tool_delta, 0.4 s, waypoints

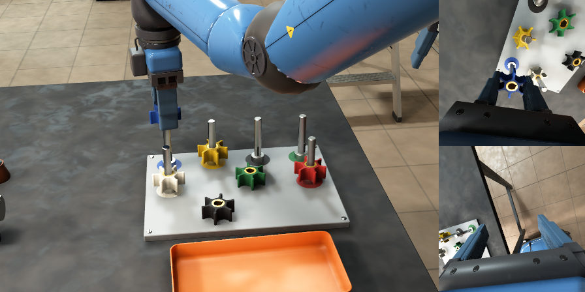R 355 400 902, -18 94 29, 98 20 -5, 94. L -99 462 868, 0 100 0, 26 0 -97, 44. Camera 571, -1 52 86, 100 3 0

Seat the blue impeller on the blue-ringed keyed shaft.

R501500500 L500500508500500496491
